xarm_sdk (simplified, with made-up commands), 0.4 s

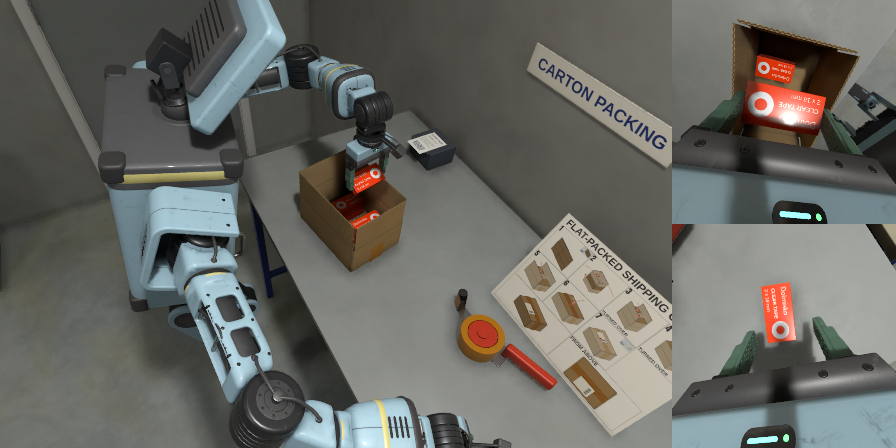R 455 -686 76, 49 -10 -86, -18 -98 1, 74. L 439 -27 262, 0 0 -100, -94 -34 0, 97. Base. Camera 100 -817 1066, 20 62 -76, 96 -29 2
right.set_servo_cartesian([454.9, -686.2, 75.9, 179.4, -30.1, -9.8])
right.set_gripper_position(573)
left.set_servo_cartesian([438.9, -26.5, 261.9, 179.9, 0.0, -69.8])
left.set_gripper_position(746)
base.move(0.0, 0.0, 0.0)

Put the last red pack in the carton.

right.set_servo_cartesian([460.8, -683.2, 67.8, 179.5, -30.1, -11.4])
left.set_servo_cartesian([439.9, -26.5, 252.9, 179.9, 0.0, -69.8])
left.set_gripper_position(734)
base.move(0.1, -0.1, 0.0)
